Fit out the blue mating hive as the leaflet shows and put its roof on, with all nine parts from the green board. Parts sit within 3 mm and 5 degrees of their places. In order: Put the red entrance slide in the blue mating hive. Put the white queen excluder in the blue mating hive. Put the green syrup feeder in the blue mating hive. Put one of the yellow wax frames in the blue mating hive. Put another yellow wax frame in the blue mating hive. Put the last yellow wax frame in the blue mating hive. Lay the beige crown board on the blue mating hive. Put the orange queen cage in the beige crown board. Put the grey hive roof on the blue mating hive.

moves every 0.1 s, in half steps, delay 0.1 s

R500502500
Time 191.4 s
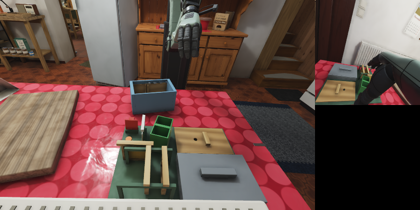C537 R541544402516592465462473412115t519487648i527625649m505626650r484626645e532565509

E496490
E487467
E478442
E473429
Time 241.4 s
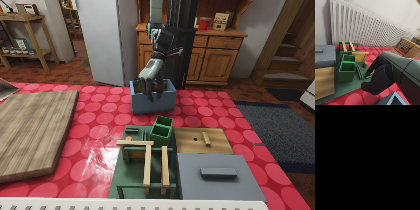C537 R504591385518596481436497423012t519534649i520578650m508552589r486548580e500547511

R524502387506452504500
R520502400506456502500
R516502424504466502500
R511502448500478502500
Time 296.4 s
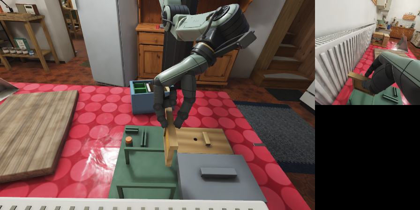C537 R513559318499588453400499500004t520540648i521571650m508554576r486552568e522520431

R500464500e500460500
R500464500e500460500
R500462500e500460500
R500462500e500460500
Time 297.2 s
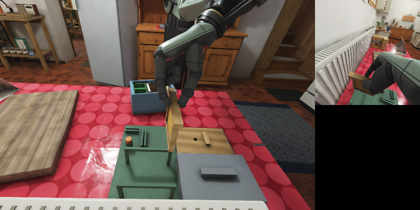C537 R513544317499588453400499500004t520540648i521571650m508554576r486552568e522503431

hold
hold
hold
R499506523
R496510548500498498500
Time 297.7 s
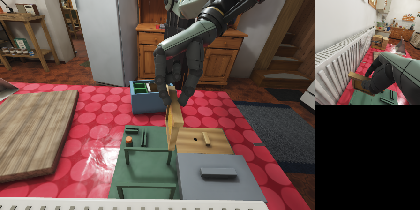C537 R513543318499588453400499500004t520540648i521571650m508554576r486552568e522501431

R494516567
R492516575500498500500
R493520581500496500500
R492524588
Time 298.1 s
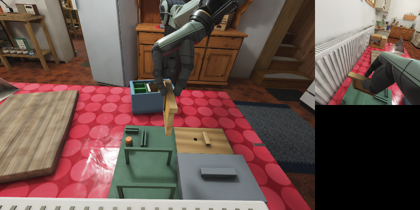C537 R511546333501588453400500498004t520540648i521571650m508554576r486552568e519516443

R492526596500496500500
R490528608502496498500
R489528621502496498500
R488530625500496500500
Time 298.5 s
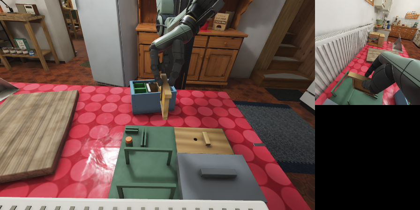C537 R510551354504588453400502494003t520540648i521571650m508554576r486552568e515531462

R488532627500496500500
R488532627502496500500
R488532625502496500500
R488532625502496500500
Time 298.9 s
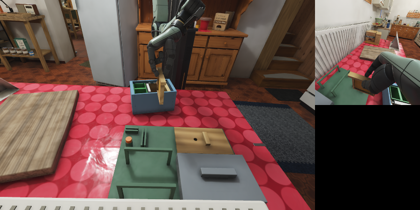C537 R507557382506588453400502491003t520540648i521571650m508554576r486552568e509543487

R488532627502494500500
R488532625502494500500
R487530621502496500500
R487528613502496500500
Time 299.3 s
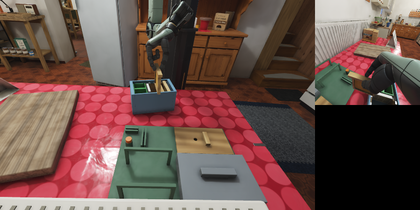C537 R505563409508588453401502487003t520540648i521571650m508554576r486552568e499547514

R489526603502496498500
R493522581
R494518559502498500500
R497512533
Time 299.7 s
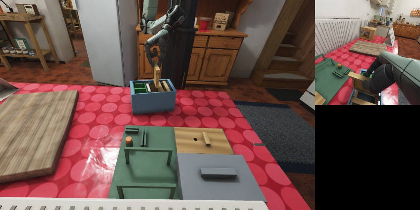C537 R502568430510588453401503485003t520540648i521571650m508554576r486552568e488544536

hold
hold
R500502500500498500500
R500506500498496502500
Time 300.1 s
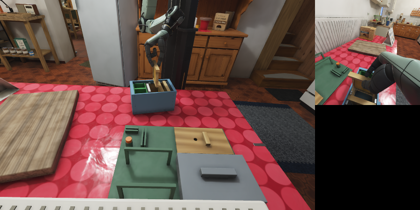C537 R502569432510588454401503484003t520540648i521571650m508554576r486552568e485542540

R498510502499494504500
R498524502499494504500
R500542500
R500556500
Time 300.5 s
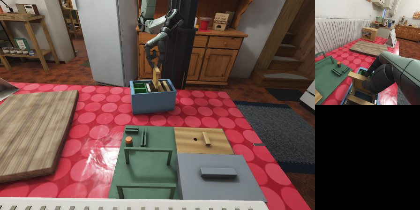C537 R502572433510588454402500480003t520540648i521571650m508554576r486552568e484542541

R500562500500500502500
R500566500
R500566500
R500562500
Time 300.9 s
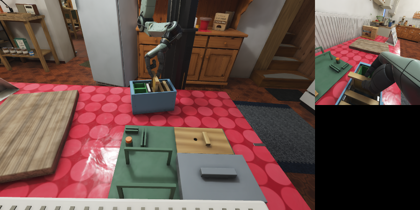C537 R502586432509588454402499480003t520540648i521571650m508554576r486552568e483541543

R500554502
R500542502
R500532500
R500526500
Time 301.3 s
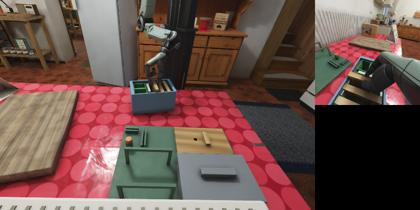C537 R502596432509588454402499480003t520540648i521571650m508554576r486552568e483541542

R500522500
R500514500
hold
hold
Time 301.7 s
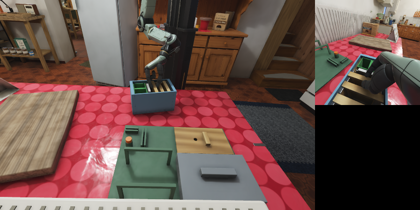C537 R502600432509588454402500480003t520540648i521571650m508554576r486552568e483541542

Rt502514496i502487496
Rt501505499i501496499
Rt500499500i500501500
hold
Rt500499500
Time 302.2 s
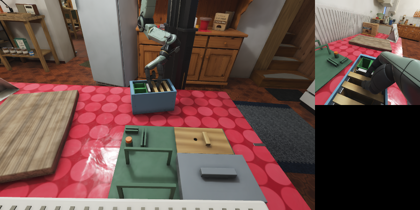C537 R502600432509588454402500480006t520538648i521573650m508554576r486552568e483541542

Ri500500499
Rt500497500i499502500
Rt500496500i499504500
Rt500495500
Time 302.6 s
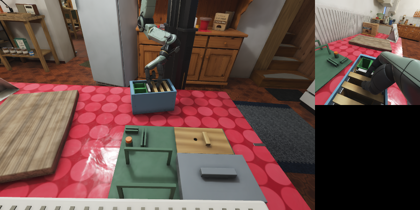C537 R502600432509588454402500480008t520537648i521574650m508554576r486552568e483541542

Ri500501500
R502500500t500495500
R502486500
R503470497t500495501
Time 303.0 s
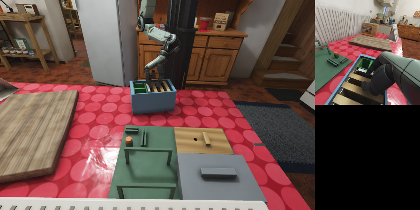C537 R502599432509588454402500480010t520536648i521576650m508554576r486552568e483541542

R508458490t500498501i500501500m500500502r500499502
R513456483t500501501m500501505r500498506
R513464483t500503500i500502500m500500506r500499506
R511476485t500502500m500498508r500499507
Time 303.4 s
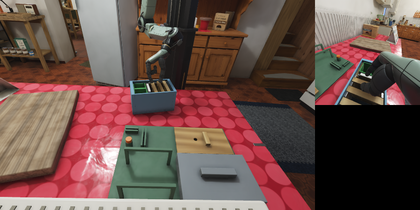C537 R504590430509588454402500480014t520533649i521577650m508554580r486550572e484542541

Rm500499507r500499506
R502498498m500500503r500498505
R500502500m499500503
hold
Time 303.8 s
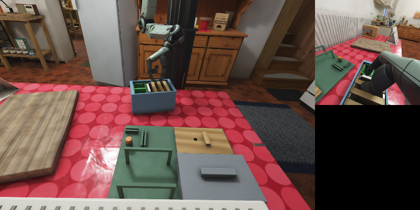C537 R505587429509588454402500480012t520534649i521578650m508553587r486549579e485543538

hold
Rm500500501
hold
Rm500500501
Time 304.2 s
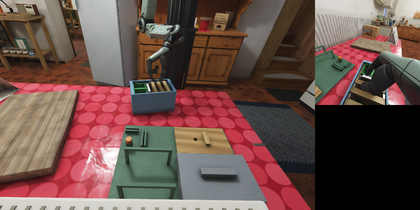C537 R505587428509588454402500480012t520534649i521578650m508552589r486548579e485543538

Rt499496501i500506501m500500504
Rt499483503i501517503m499501520
Rt499467502i505533502m498523547
Rt500461498i505536498m498559553
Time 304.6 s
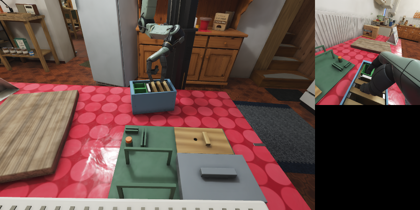C537 R505587429509588454402500480030t519523651i522592653m507552604r486548579e485543538

Rt501471496i507527496m501569535
Ri506513497m502541512
Rm502520500
hold
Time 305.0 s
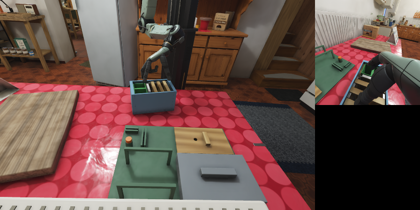C537 R505587429509588454402500480115t520488648i530625649m507619651r486548579e485543538

hold
hold
hold
R508498490501488504500t500505501i500499500
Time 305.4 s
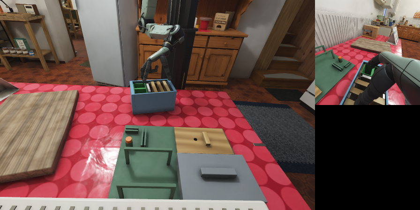C537 R505587429509588454402500480115t520487647i531625649m508625650r486548579e485543538

R516490480502476508500t500508501i500496501m500496500
R526484468503464512500t500510501i500493501m500493500
R532480458505454515500t500510500i500491500m500490500
R537476453506448519500t500511500i500490500m500490500
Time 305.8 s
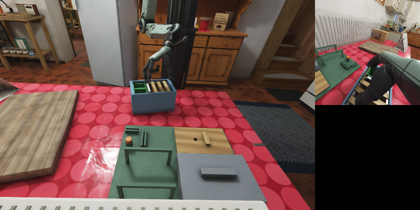C537 R510585423512590458409493460103t520497649i531618651m508620650r486548579e485543538

R542474448505444522500t500511500i500491500m500489500
R542472448504442520500t500511500i500491500m500489500
R543474450506442519500t500511500i500490500m500489500
R541474450504444520500t500511500i500490500m500490500
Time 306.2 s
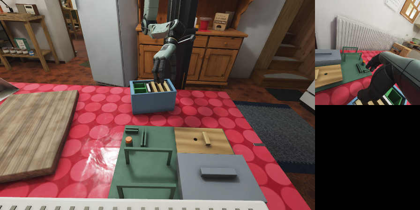C537 R519579413513594468435484425075t520511649i531606650m508606650r486548579e490544534

R539474451504446518500t500510500i500490500m500490500
R539476453505446515500t500509500i500490500m500490500
R539476453505446513500t500508500i500489500m500489500
R539476453503446514500t500507500i500489500m500489500
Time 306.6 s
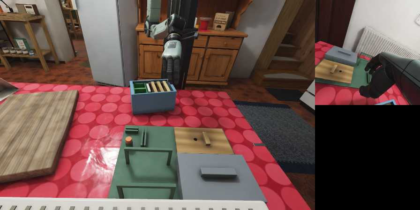C537 R527573403511597478474481405050t520523649i531592650m508592650r486548579e495546525

R539476453504446511500t500500499i500498499m500498499
R541474452506444509500t500498500i500498500m500499500
R543472450506440509500t500501500i500497500m500497500
R544474448506438507500t500503500i500496500
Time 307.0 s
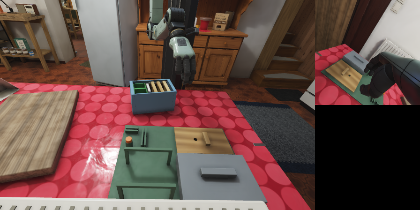C537 R536568393510599486516485403042t520525649i531586650m508586650r486548579e501547510

R544474446507438505500m500498500
R544472446507438505500t500510498i499495499m500496498r500500498
R542472446509438502500t500501500i500499500m501500500r500500501
R542472448510438500500i500502500r500500501
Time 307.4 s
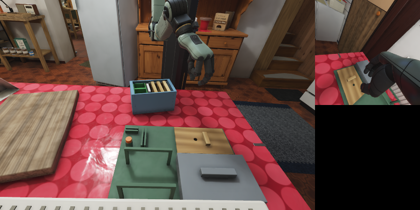C537 R546562382509600496560491420029t520533648i530580649m508581649r486548578e505543487

R542474448510440500500i501503500m500502501
R541474450508442500500i500501500
R536476458508448500500
R533478462508454500500
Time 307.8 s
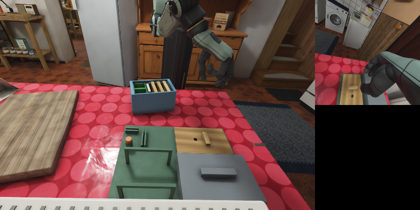C537 R554556371507600506589497454034t520529648i531583650m508583650r486548580e508531460

R531480465506458499500
R528482467504462499500
R524486470504466501500
R523486475504470501500
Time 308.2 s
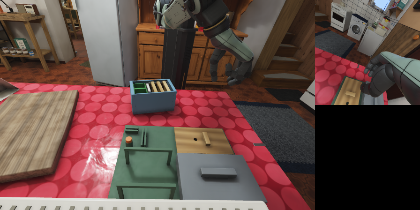C537 R561552364504599513599499484034t520529648i530583650m508583650r486548580e512516441

R518488480504474499500
R512492487502482500500
R505498495
hold
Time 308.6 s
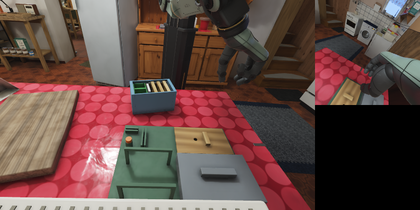C537 R564550360501599516600499501034t520529648i530583650m508583650r486548580e516501430

hold
hold
R500504498
R500510498e500504498
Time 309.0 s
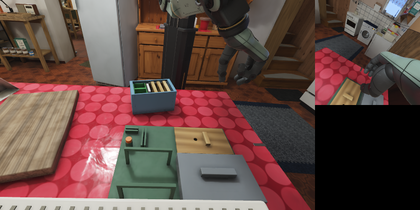C537 R564550360501599516600499500034t520529648i530583650m508583650r486548580e516501430

R500518500e500516498
R500528500e500528500
R500538500e500536500
R500546500e500540500
